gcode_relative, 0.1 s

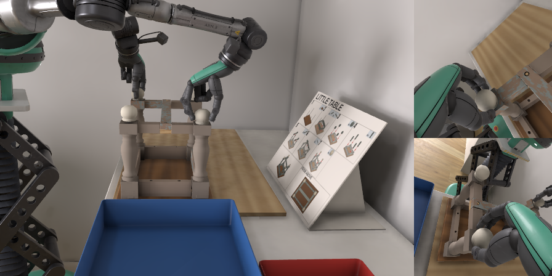R 437 -439 247, 0 -1 -100, -73 69 -1, 34, tips 15 24 124, 24 69 125, 7 75 125, -10 40 66, -21 39 59. L 375 -99 246, 0 0 -100, -45 -89 1, 34, tips 16 -21 124, 24 -70 125, 7 -70 125, -10 -40 66, -21 -39 59. Base. Camera 25 -1293 459, 43 86 -27, 90 -44 4

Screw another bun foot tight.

T1 G91 G1 X-0.7 Y0.5 Z0.1 A0.2 B-0.1 C-9.0 S17.1
T1 M100 (thumb) 0.9 5.3 -1.3
T1 M100 (index) -0.6 -3.2 -0.9
T1 M100 (middle) 0.4 -2.4 -0.5
T1 M100 (ring) 0.0 0.5 -2.0
T1 M100 (little) 0.3 0.5 -2.1
T2 G91 G1 X0.0 Y0.0 Z0.0 A0.0 B0.0 C-8.4 S17.4
T2 M100 (thumb) 0.1 -2.1 -0.2
T2 M100 (index) 0.0 1.1 -0.2
T2 M100 (middle) -0.5 1.0 -0.5
